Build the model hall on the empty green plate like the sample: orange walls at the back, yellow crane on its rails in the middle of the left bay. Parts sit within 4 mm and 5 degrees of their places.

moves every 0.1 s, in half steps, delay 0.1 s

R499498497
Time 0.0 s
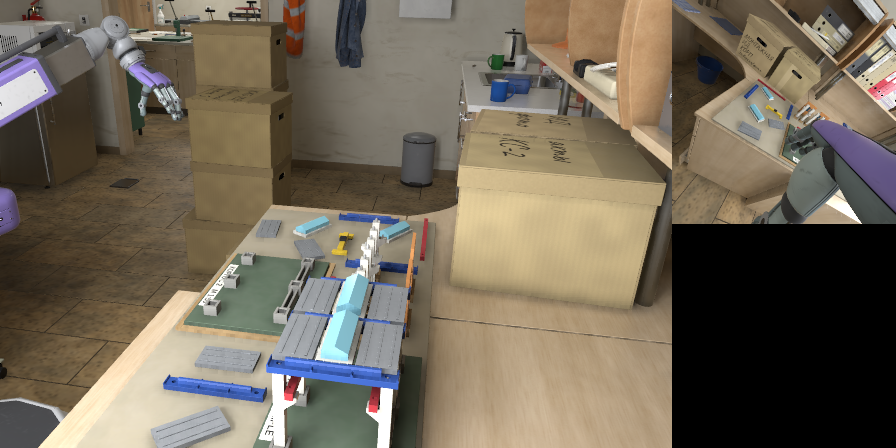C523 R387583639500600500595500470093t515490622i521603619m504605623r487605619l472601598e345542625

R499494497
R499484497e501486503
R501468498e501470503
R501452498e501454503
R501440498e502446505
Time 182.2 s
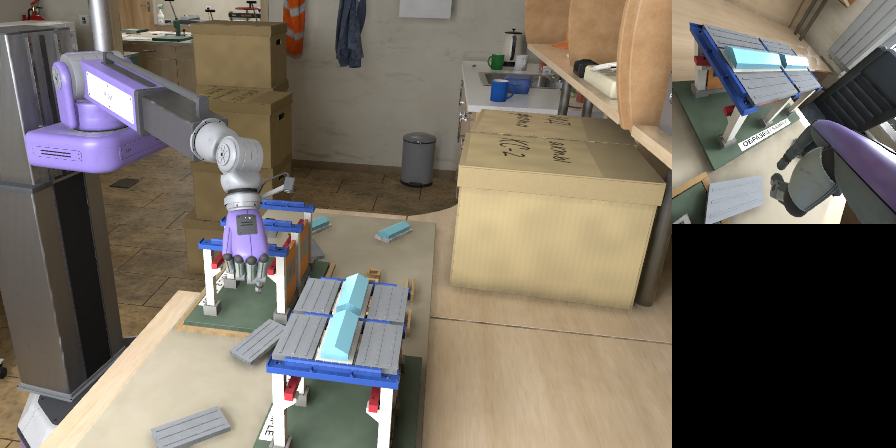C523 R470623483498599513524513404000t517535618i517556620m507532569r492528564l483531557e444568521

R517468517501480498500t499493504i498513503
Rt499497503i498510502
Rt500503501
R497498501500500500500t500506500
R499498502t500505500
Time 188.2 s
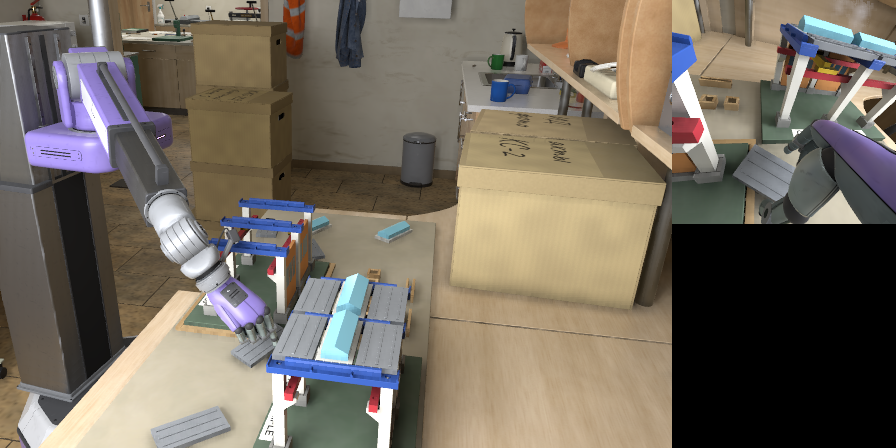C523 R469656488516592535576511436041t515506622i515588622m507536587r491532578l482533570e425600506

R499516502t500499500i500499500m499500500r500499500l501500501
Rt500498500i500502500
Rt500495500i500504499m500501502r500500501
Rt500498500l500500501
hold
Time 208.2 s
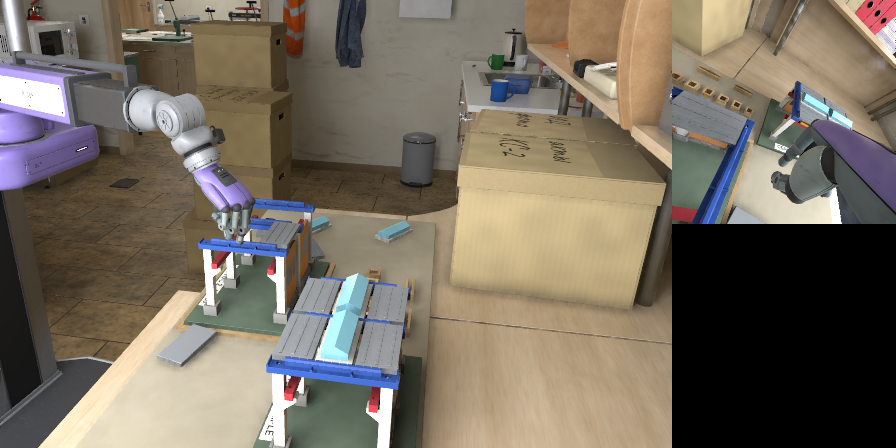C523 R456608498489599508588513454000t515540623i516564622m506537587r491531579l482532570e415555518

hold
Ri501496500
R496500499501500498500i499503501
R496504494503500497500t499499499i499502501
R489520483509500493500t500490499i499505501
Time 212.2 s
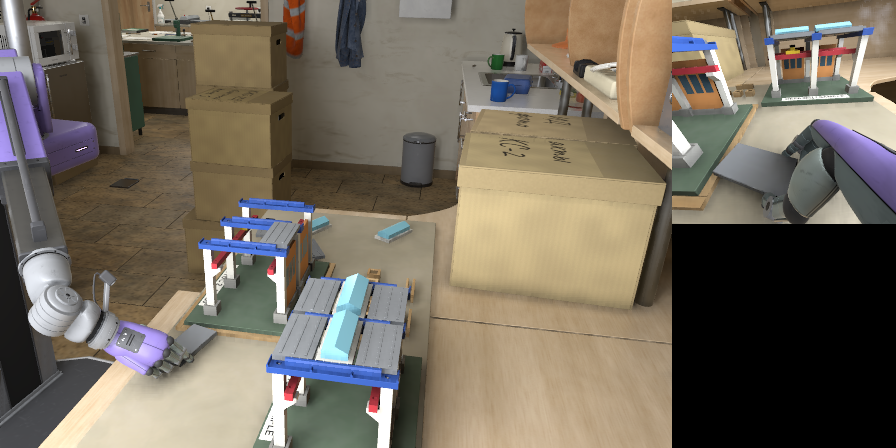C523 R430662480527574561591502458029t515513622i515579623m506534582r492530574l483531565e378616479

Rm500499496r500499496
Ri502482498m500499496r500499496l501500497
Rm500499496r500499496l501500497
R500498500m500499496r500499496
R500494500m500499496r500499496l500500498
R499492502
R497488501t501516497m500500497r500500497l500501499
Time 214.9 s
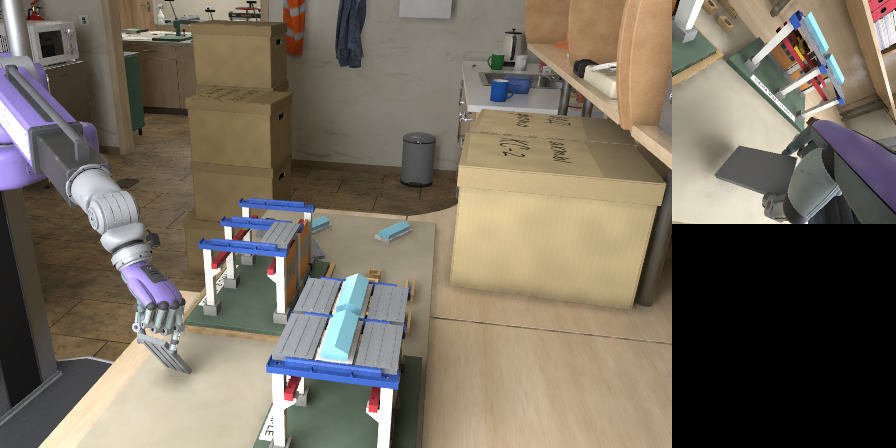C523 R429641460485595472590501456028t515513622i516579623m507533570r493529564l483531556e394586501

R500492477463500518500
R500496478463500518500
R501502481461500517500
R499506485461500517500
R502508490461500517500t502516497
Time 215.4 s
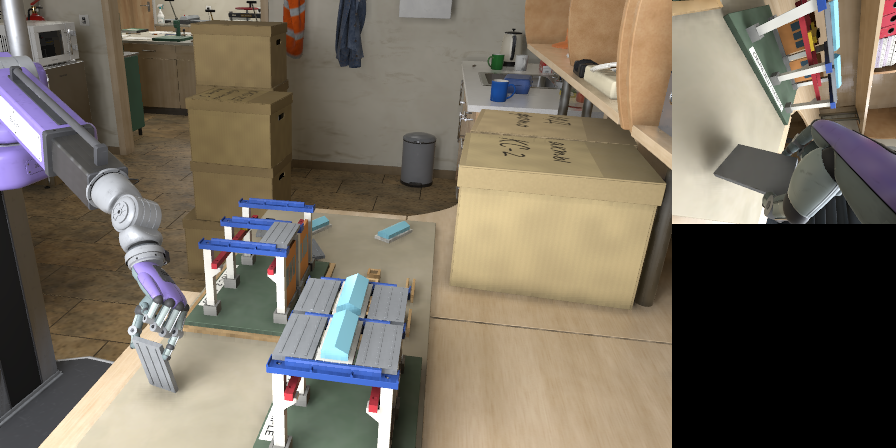C523 R429640453472579445590501456028t515513622i516579623m507533570r493529564l483531556e399591507

R500510494464500516500
R501508498469500514500
R498504499477500510500
R498500499486500508500
hold
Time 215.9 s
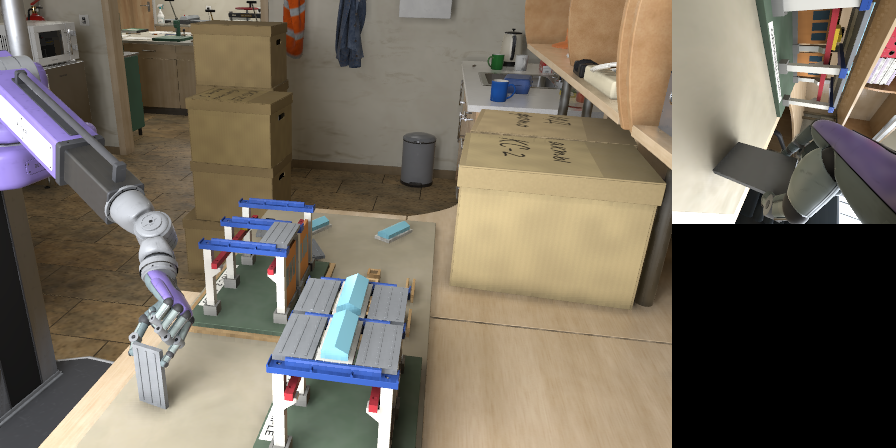C523 R430641451464558427590499456028t516513622i516579623m507533570r493529564l483531556e403600513

hold
hold
R482500502
R467500502
R468502511
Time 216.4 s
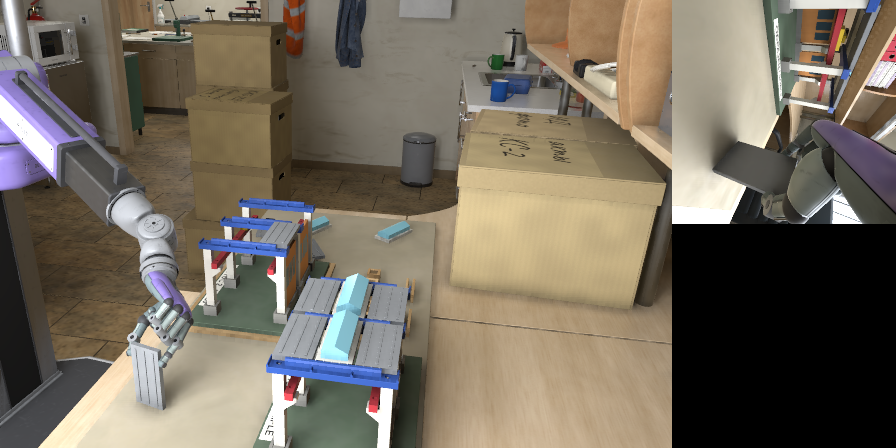C523 R428641451463556426590500456028t516513622i516579623m507533570r493529564l483531556e403601514

R483504521
R502508533
R511510538503500499500t499514498
R512508535508500497500
R510506525512502496500
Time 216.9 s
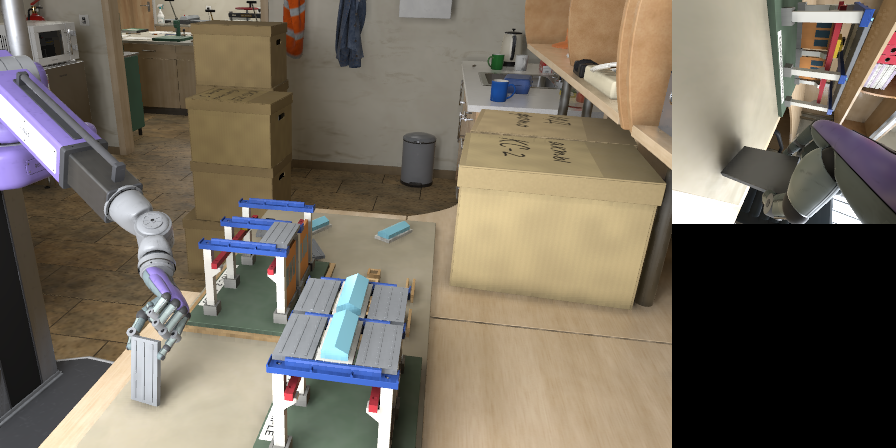C523 R427642457464556426590499456027t516515622i514581623m507533570r493529564l483531556e400602519

R507502515517502496500
R506500513517500494500
R506500513521500489500
R507502515526500488500
R507506515531500486500
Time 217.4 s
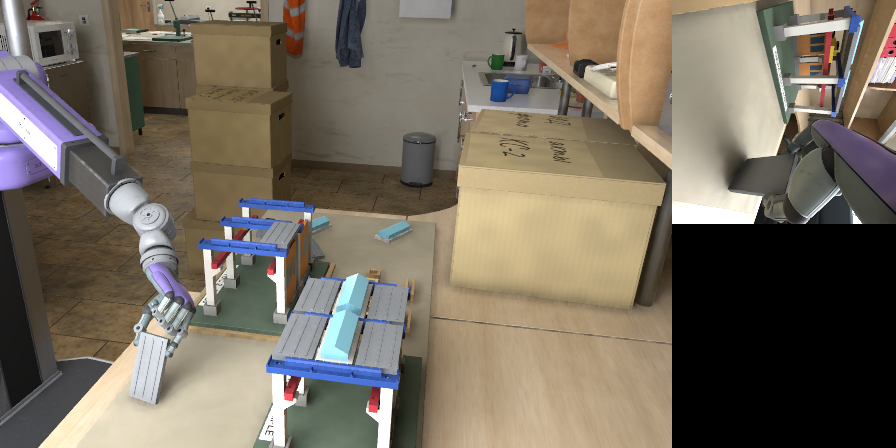C523 R429644462467568435589500455028t514513622i515580623m507533570r493529564l483531556e400599520

R507508515532500484500t502516497
R507508515532500482500
R507510515534500485500
R507512515534500485500
R506514513534500483500
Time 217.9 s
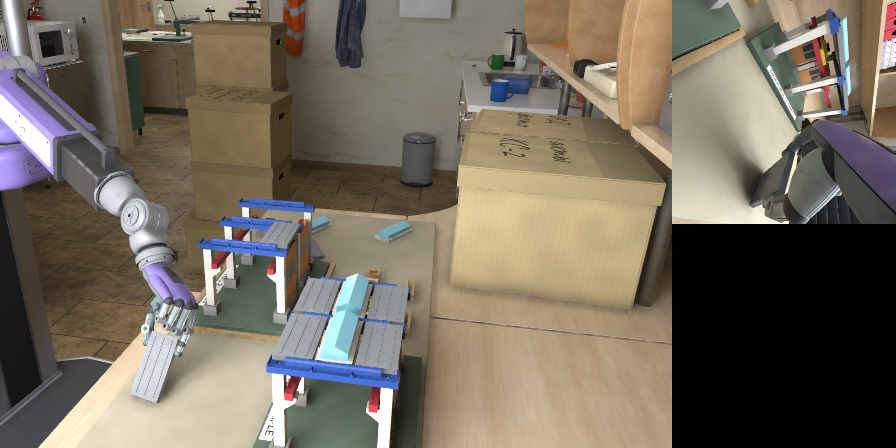C523 R431647466476586455590501456028t514513622i516579623m507533570r493529564l483531556e398594515

R504516512534500483500
R505518510534500483500
R505518510534500483500
R503520508534500483500
R502522507534500485500
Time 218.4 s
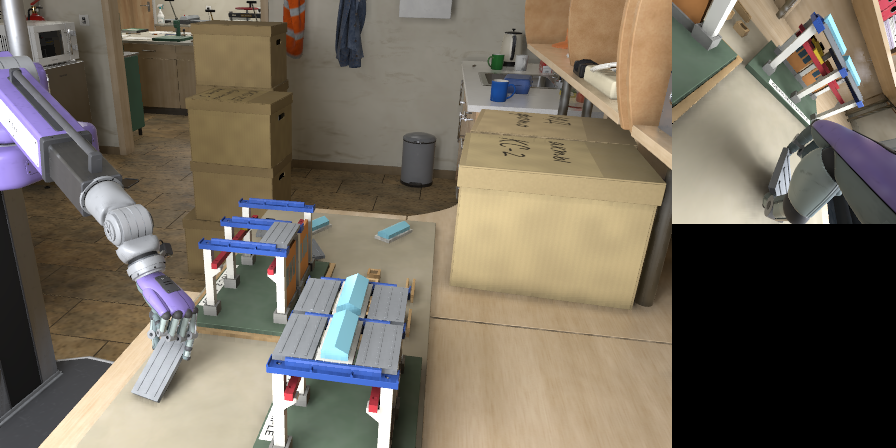C523 R433651470489597480590501456028t515513622i516579623m507533570r493529564l483531556e395594507

R502522505534500485500
R502522505534500485500
R501524503532500484500
R501526503527500487500
R500524504516500491500
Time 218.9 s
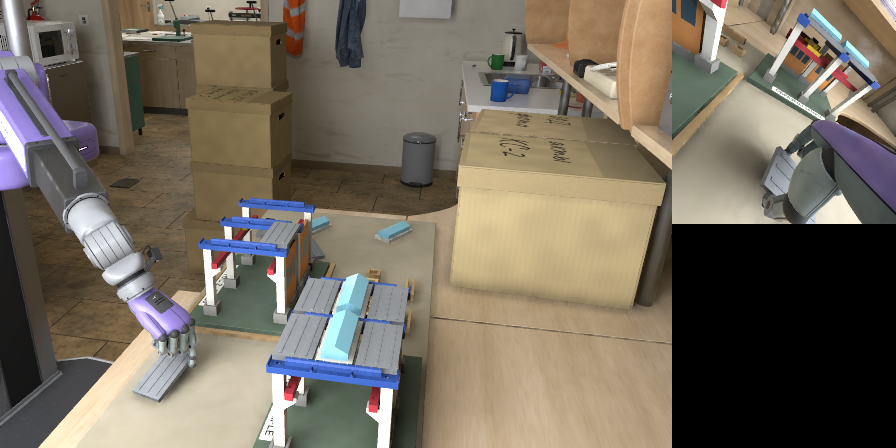C523 R434657472501600506590502456028t515513622i516579623m507533570r493529564l483531556e392598497

R499516502508500497500
R499506502
hold
hold
R498496499
R498494499
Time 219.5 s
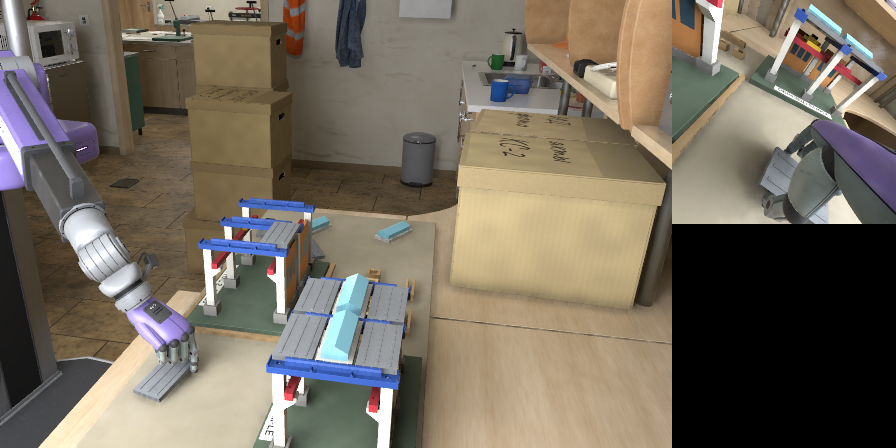C523 R434660472503599511590502457028t515513622i516579623m507533570r493529564l483531556e391602494

R500492500
R499488502
R499476502
R499458502
R505430510
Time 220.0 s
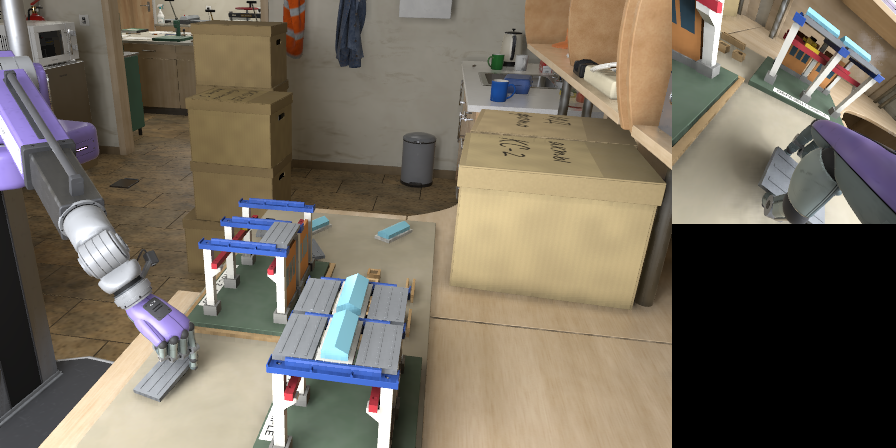C523 R434658472503599511590502457028t515513622i516579623m507533570r493529564l483531556e390600494

R510406523500498500500
R517392539497496501500
R523392552497494501500
R528400566497492501500
R530408573496492500500
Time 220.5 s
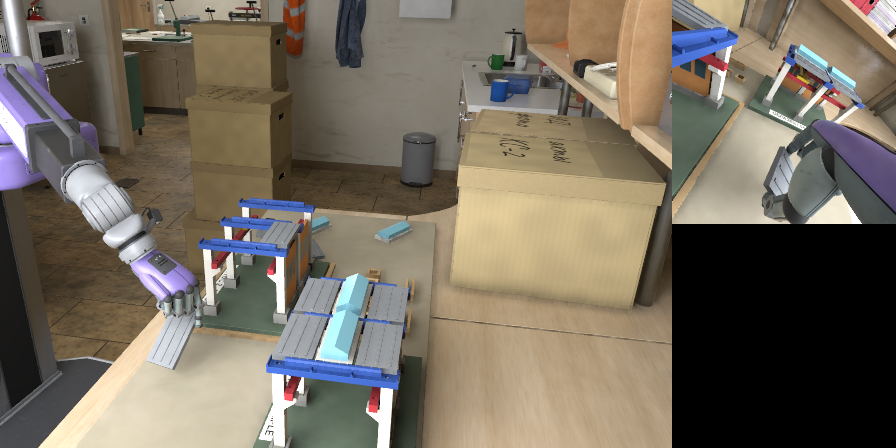C523 R437637479502599510591502458028t516513622i516579623m507533570r493529564l483531556e392582500

R529418582496490500500
R529422588496490500500
R528428596495488502500
R526432600495490502500
R523442603495488502500
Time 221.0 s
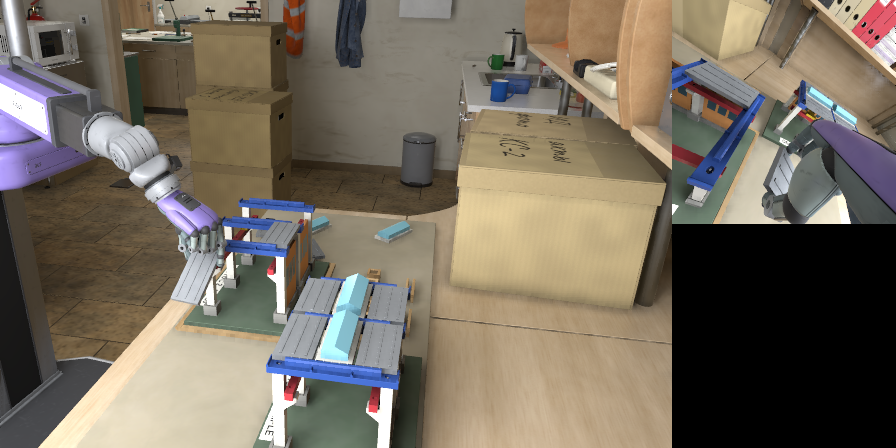C523 R444617498501600506594501466028t516513622i516579623m507533570r493529564l483531556e397565517

R520448606496488500500
R514460610494486500500
R510470615494488500500
R506494609493488502500
R502512597495488502500
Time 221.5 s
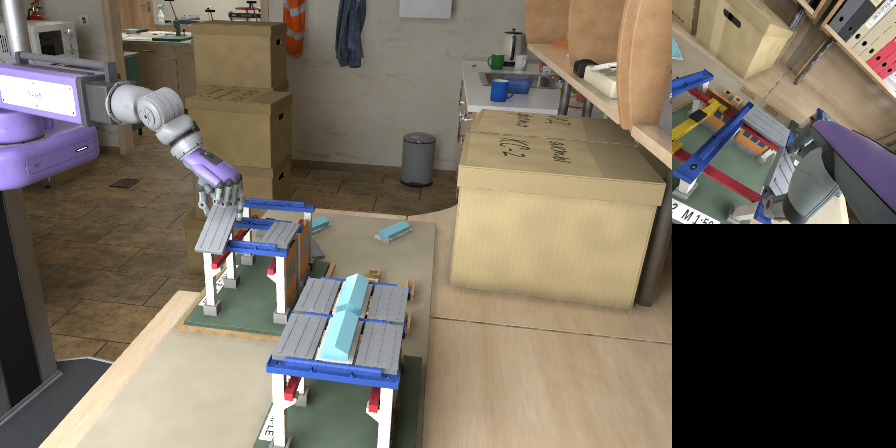C523 R449606524499600500597501475028t516513622i516579623m507533570r493529564l483531556e399556540

R500532568
R499540542500494500500
R498538516
R498528506
hold
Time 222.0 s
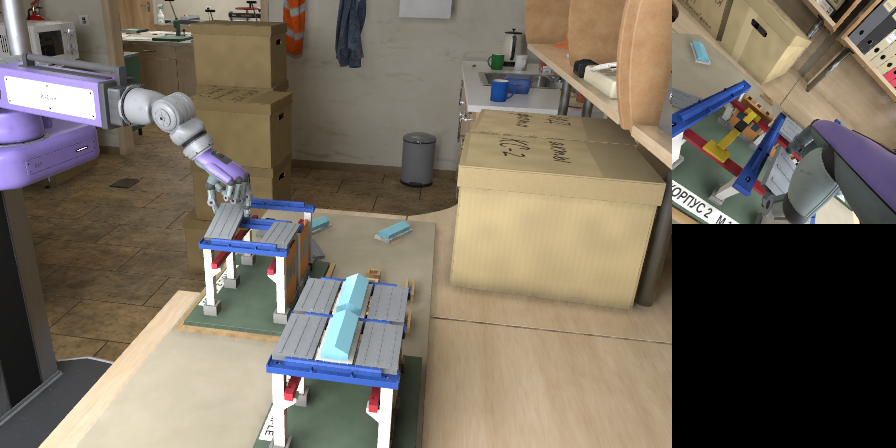C523 R449613539498600497598501481028t516513622i516579623m507533570r493529564l483531556e399561552

R498504499
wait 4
R499500497
hold
hold
hold
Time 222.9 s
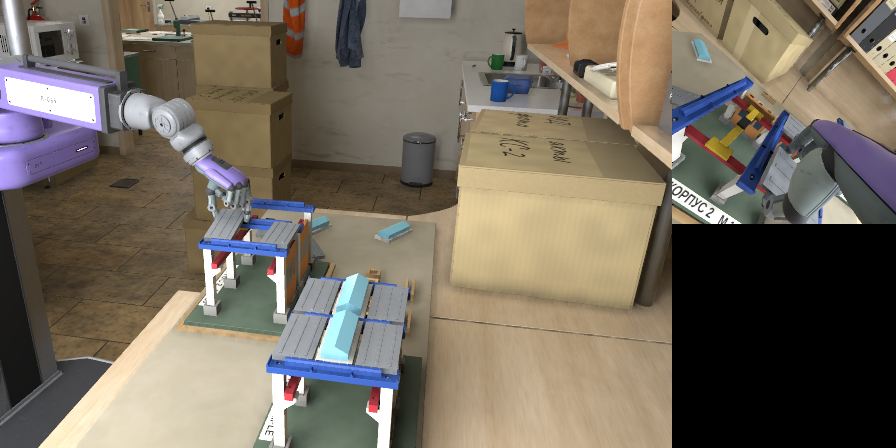C523 R449615539498600498598501481028t516513622i516579623m507533570r493529564l483531556e399563552

R500498500496500500500
R499498502491500501500
R499498502489500502500
R499498502487500501500
R497498501487500501500
R497500503487500501500
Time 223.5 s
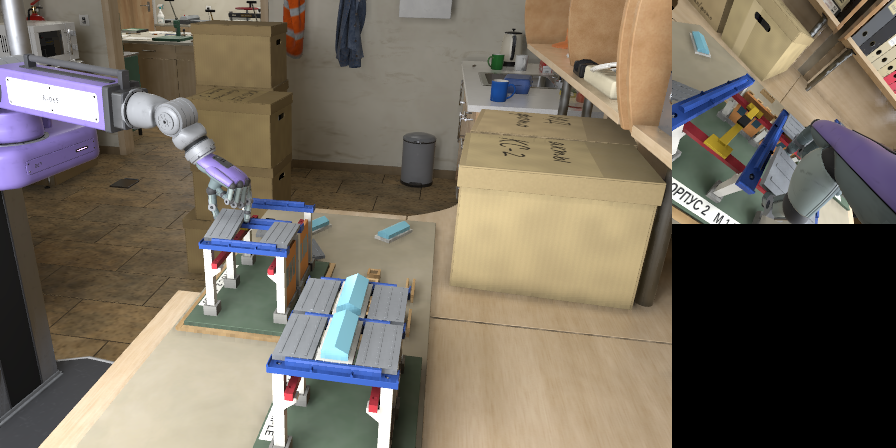C523 R449615539497600491598501481028t516513622i516579623m507533570r493529564l483531556e399563555

R499500502489500502500
R499498502489500502500
R500498500490500503500
R499498502493500502500
R500500500496500500500
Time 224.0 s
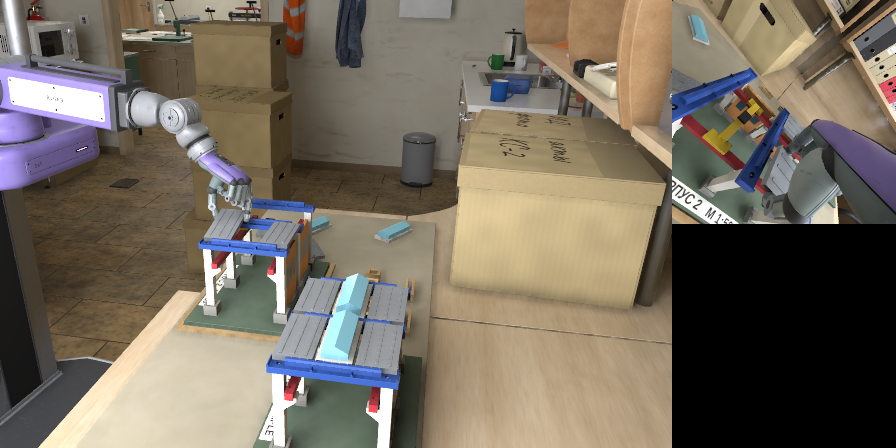C523 R449615539496598481598501481028t516513622i516579623m507533570r493529564l483531556e400563559

hold
hold
hold
R499480497
R503462499
R508456501
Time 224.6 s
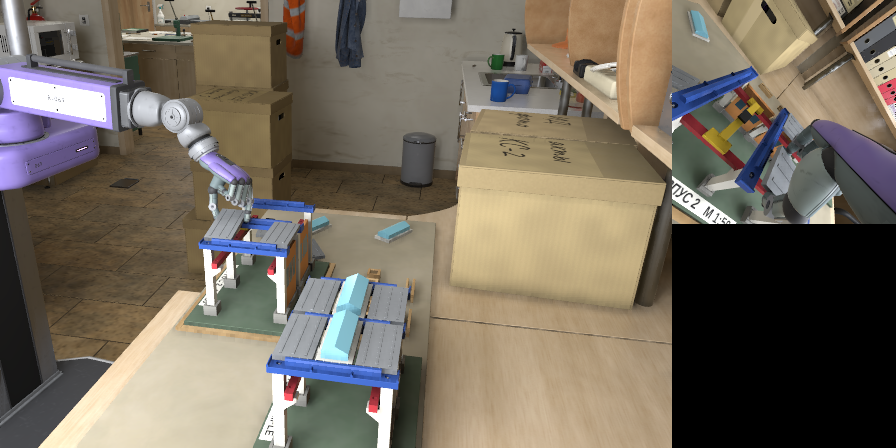C523 R449614539495598479598501481028t516513622i516579623m507533570r493529564l483531556e400563560

R512464502
R509480499
R503490499
hold
hold
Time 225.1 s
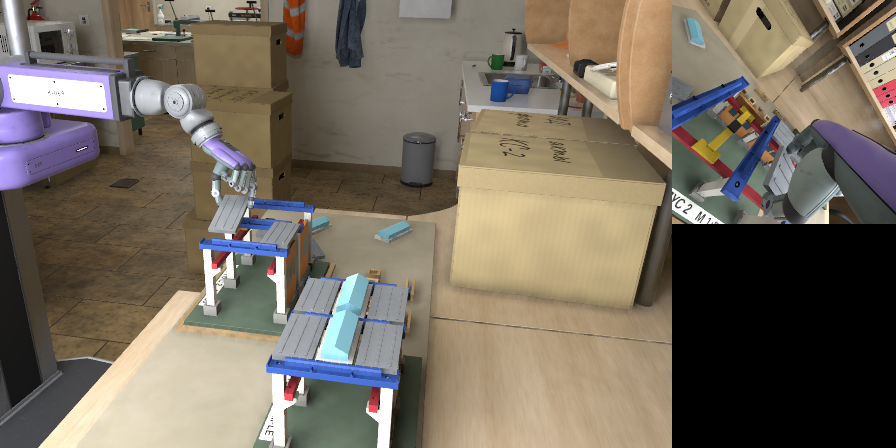C523 R451607539495598479598501481028t516513622i516579623m507533570r493529564l483531556e402557560

hold
hold
B494498500
B488495500
B486495500
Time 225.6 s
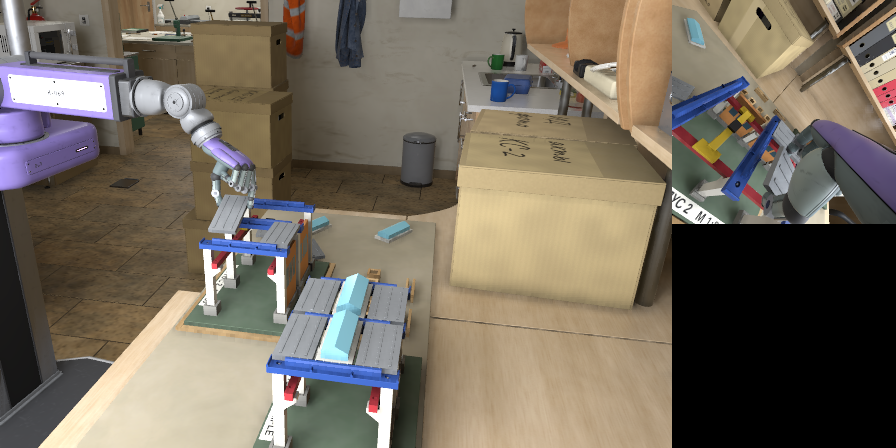C523 R451608540495598479598501481028t516513622i516579623m507533570r493529564l483531556e401557560

Rt499516497
hold
hold
hold
hold
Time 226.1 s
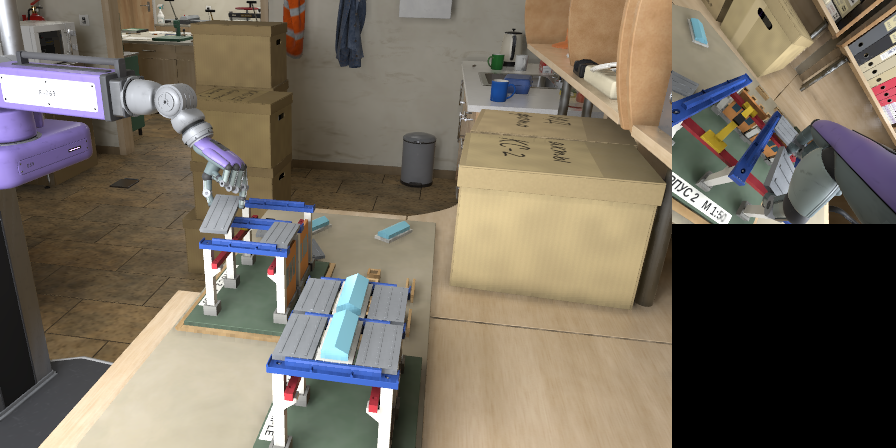C523 R447607539495598479598501481028t515513622i516579623m507533570r493529564l483531556e397557560

R504514500
R513528501
R513532501
R506522500
R500512500t501516497
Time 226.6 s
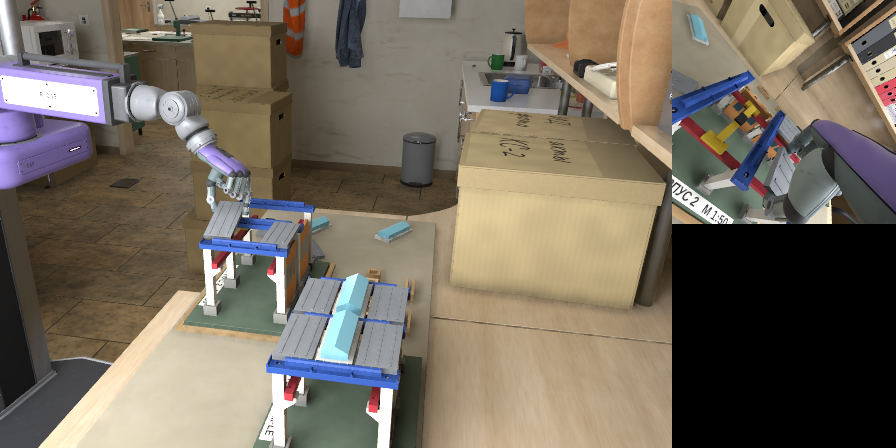C523 R449612539495598479598501481028t515513622i516579623m507533570r493529564l483531556e399561560

R498502499
hold
hold
R498500499496500500500
R499500502489500500500
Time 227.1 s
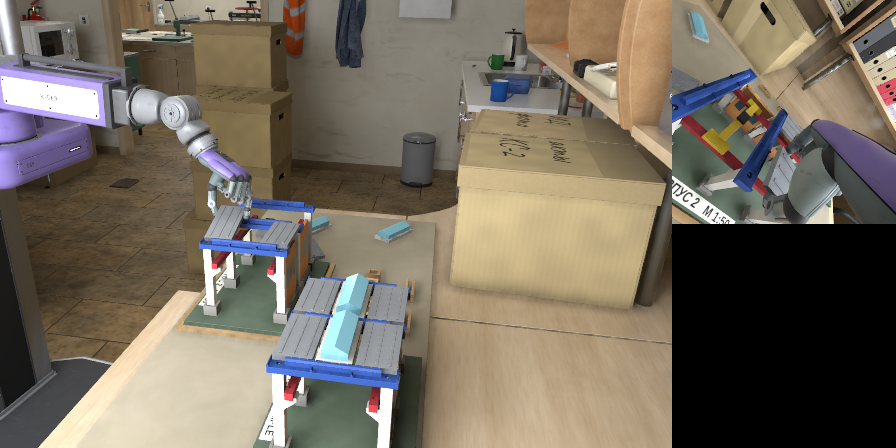C523 R449613539495598479598501481028t515513622i516579623m507533570r493529564l483531556e399562560

R499502502487500501500
R499502502486502503500
R499504502486502503500
R499504504484502502500t502516497
R499504504484500502500
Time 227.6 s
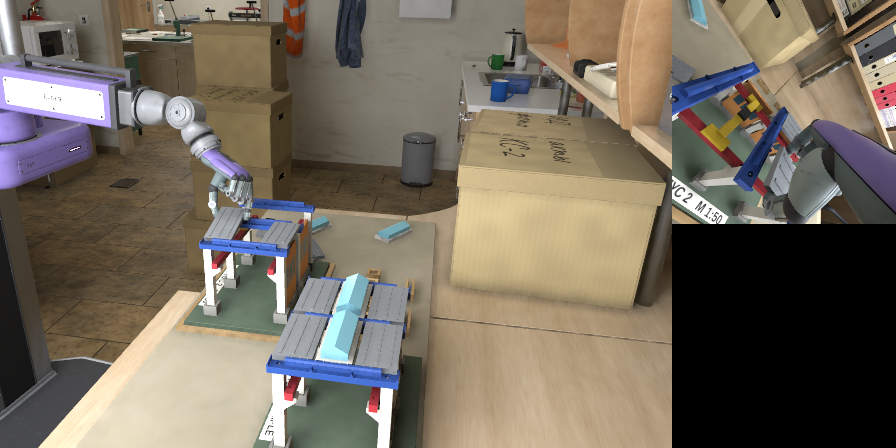C523 R449614540493595468598500480028t515513622i516579623m507533570r493529564l483531556e400563564

R499502502484500502500
R499500502484500502500
R499500502487500501500
R499502502489502502500
R499502502491500501500
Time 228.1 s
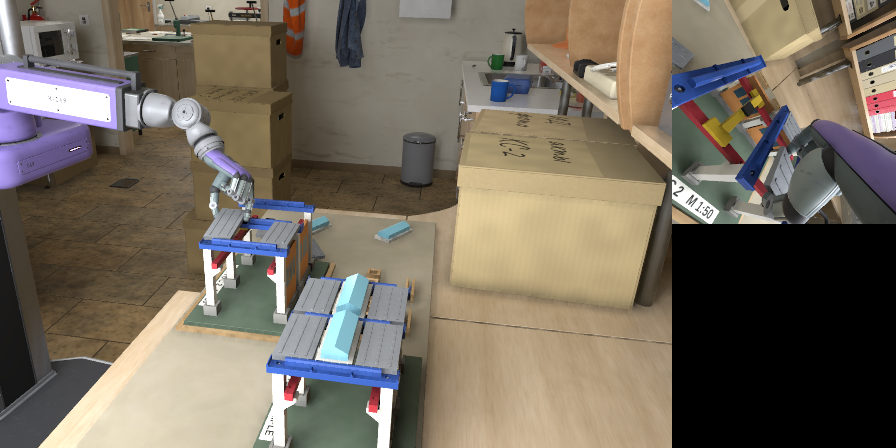C523 R449615540492590457598499480028t516513622i516579623m507533570r493529564l483531556e401566569

hold
R498498499498500499500
hold
hold
R498498499496500500500
R498498499490500503500
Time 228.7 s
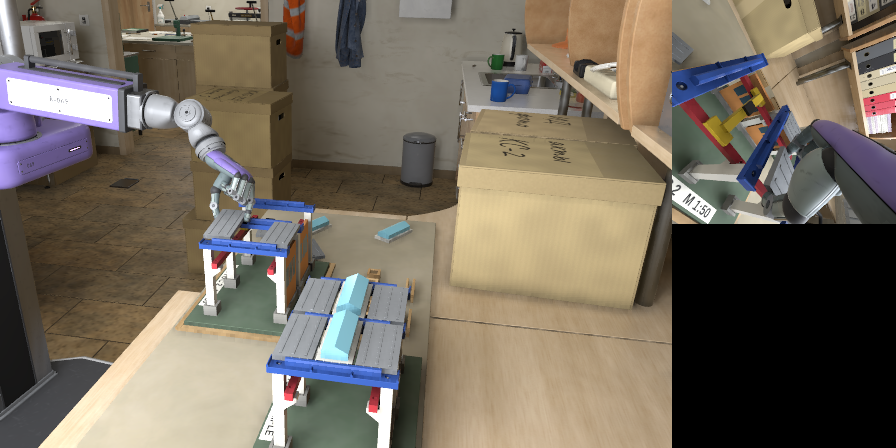C523 R449615540491588454598499479028t516513622i516579623m507533570r493529564l483531556e401567571

R498500499488498504500
R500500500488498504500
R500498500489500502500
R499498502490500503500
R498498499492500503500
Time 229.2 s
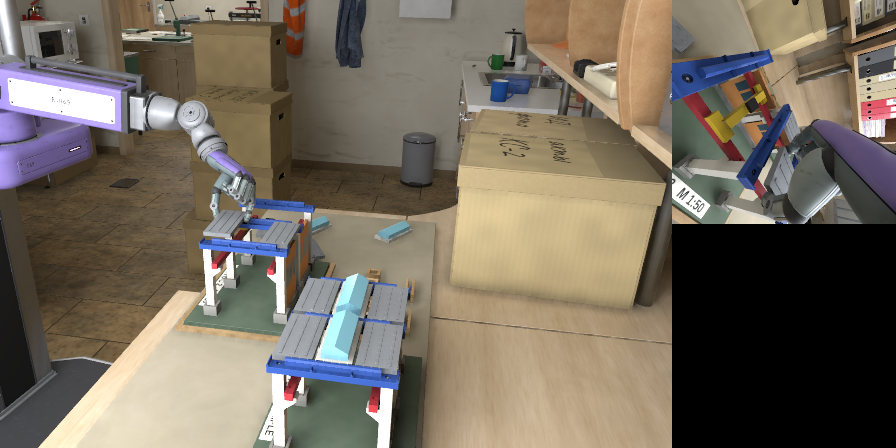C523 R449615540489584447598500480028t516513622i516579623m507533570r493529564l483531556e402568574

R498498499493500502500
R498498499496500500500
hold
hold
R498500499
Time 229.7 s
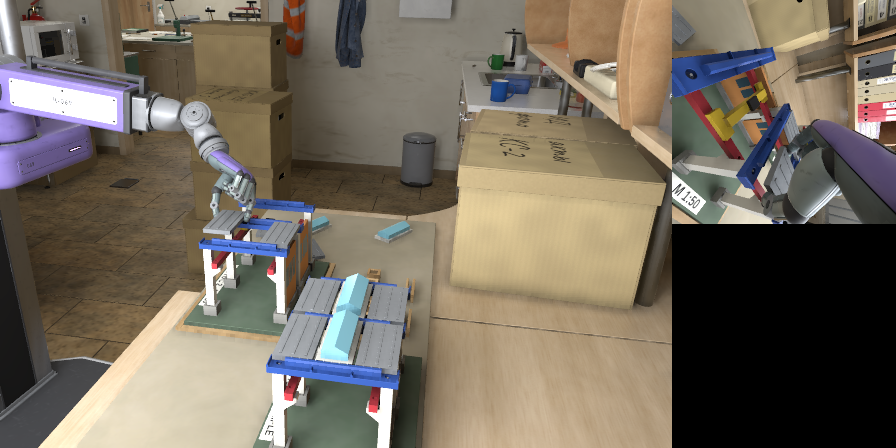C523 R449615540488581443598500480028t516513622i516579623m507533570r493529564l483531556e403569575

R498504499500498500500
R498508499
R498510499
R498512499502500501500t499517497
R498512499
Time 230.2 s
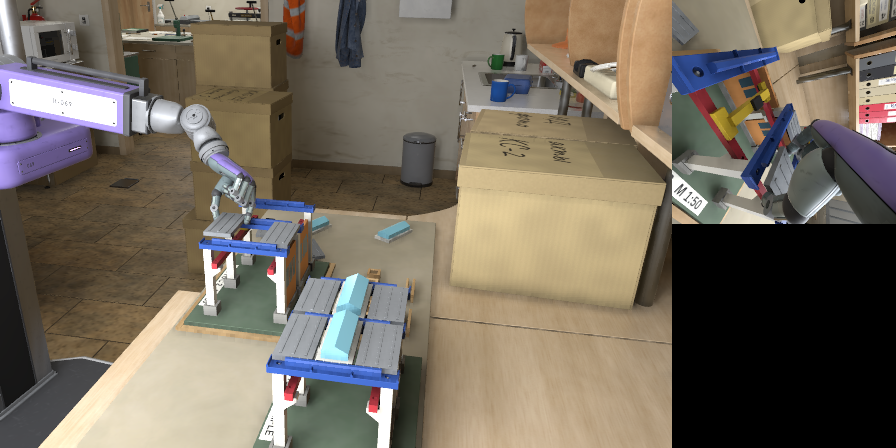C523 R449617540489581443598500481028t516513622i516579623m507533570r493529564l483531556e402570575

R498510499
R498510499
hold
hold
hold
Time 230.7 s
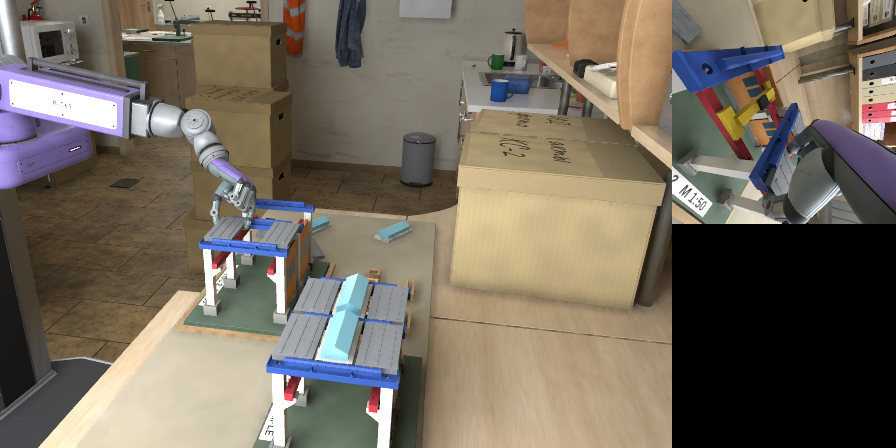C523 R449619540488581443598501481028t515513622i516579623m507533570r493529564l483531556e403572575

Rt501512498i501486500
Rt500504499i500495500r500500499
Rt500499500i500500499r500500499
Ri500500499r499500500
Rt500499500r499500500
Rt500499500i500500501r500500499
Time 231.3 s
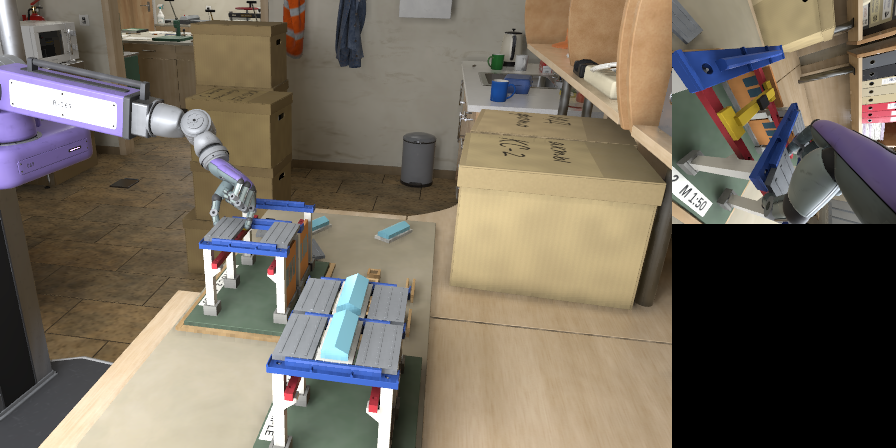C523 R449619540488581443598501481030t515512622i515581622m507533570r493529564l483531556e403572575

Rt500497500i501503501r500500499
Rt500493500i501508500m500500505r500500503l500499504
Ri500508499m500501511r499501506l500500505
Rt500497499i499505499m500501511l499500510
Ri499501500m500503510l500500506
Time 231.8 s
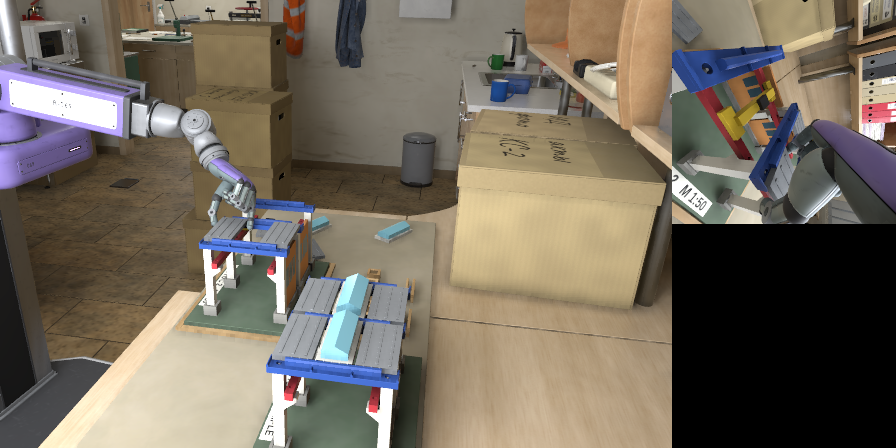C523 R449619540488581443598501481040t515506622i516588623m507533574r492529567l483531559e403572575

Rt500501500m499503507r500500506l500501508
Rr500500505
Rm500501503r500500504l500502505
R498496499r500501502l500501502
R500476504r500501502l500501502
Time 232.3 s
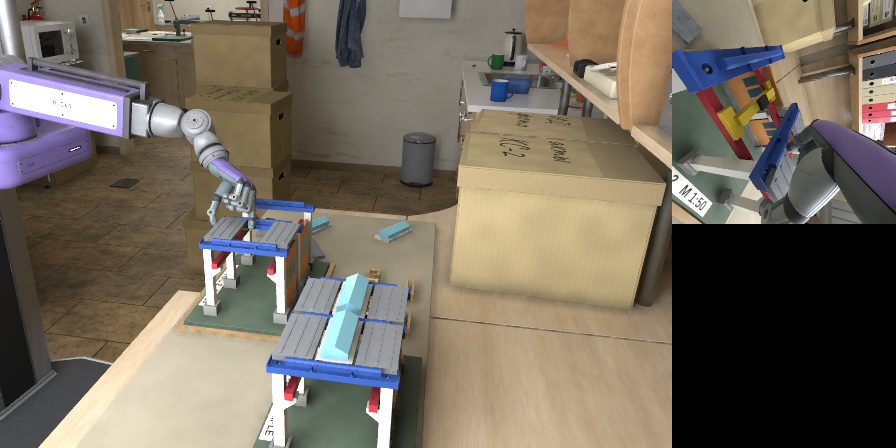C523 R449619540488581443598501481042t515506622i515589622m506536586r492530576l482532568e403572575

R503454514503498499500t500497500i500502500
R510440542510498497500t500494500i500506499l500500502
R514444570514498497500t500492500i500507499
R519460597519496496500
R520478610520494497500t500497500
